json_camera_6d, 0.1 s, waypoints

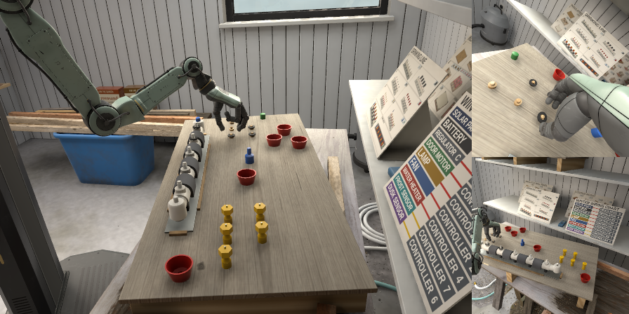R -19 -117 1363, 6 89 44, 100 -6 -3, 44, tips 19 25 148, 31 88 150, 8 88 150, -13 48 80. Base. Camera 1264, -7 -90 -44
{"arm": {"position": [-0.019, -0.117, 1.363], "rotation": [-0.001, -0.444, 0.896, 0.998, -0.056, -0.027], "gripper": 0.044, "thumb": [0.019, 0.025, 0.148], "index": [0.031, 0.088, 0.150], "middle": [0.008, 0.088, 0.150], "ring": [-0.013, 0.048, 0.080]}, "base": [0.000, 0.000, 0.000]}

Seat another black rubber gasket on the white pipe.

{"arm": {"position": [-0.018, -0.102, 1.371], "rotation": [-0.001, -0.442, 0.897, 0.998, -0.061, -0.029], "gripper": 0.044, "thumb": [0.020, 0.025, 0.149], "index": [0.031, 0.088, 0.150], "middle": [0.008, 0.088, 0.150], "ring": [-0.013, 0.049, 0.078]}, "base": [0.000, 0.000, 0.000]}
